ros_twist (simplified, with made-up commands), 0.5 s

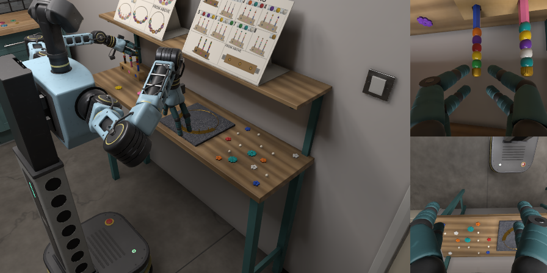R 249 -350 1072, 0 0 -100, 0 100 0, 112, tips 19 -66 131, 19 66 131, -19 66 131, -19 -66 131. L 622 480 971, 86 -16 -49, 18 98 1, 25, tips 19 21 131, 19 -21 131, -19 -21 131, -19 20 131. Base. Camera -314 -1143 1706, 54 61 -58, 75 -66 1

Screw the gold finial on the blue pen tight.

right_twist: {linear: {x: 0.000, y: -0.001, z: 0.000}, angular: {x: 0.00, y: 0.00, z: 0.00}}
right_gripper: {position: 0.112}
right_thumb: {thumb_x: 0.000, thumb_y: 0.000, thumb_z: 0.000}
right_index: {index_x: 0.000, index_y: 0.000, index_z: 0.000}
right_middle: {middle_x: 0.000, middle_y: 0.000, middle_z: 0.000}
right_ring: {ring_x: 0.000, ring_y: 0.000, ring_z: 0.000}
left_twist: {linear: {x: 0.005, y: 0.004, z: 0.002}, angular: {x: 0.01, y: -0.01, z: 1.28}}
left_gripper: {position: 0.026}
left_thumb: {thumb_x: 0.000, thumb_y: 0.000, thumb_z: 0.000}
left_index: {index_x: 0.000, index_y: 0.000, index_z: 0.000}
left_middle: {middle_x: 0.000, middle_y: 0.000, middle_z: 0.000}
left_ring: {ring_x: 0.000, ring_y: 0.000, ring_z: 0.000}
cmd_vel: {linear: {x: 0.000, y: 0.000}, angular: {z: 0.000}}
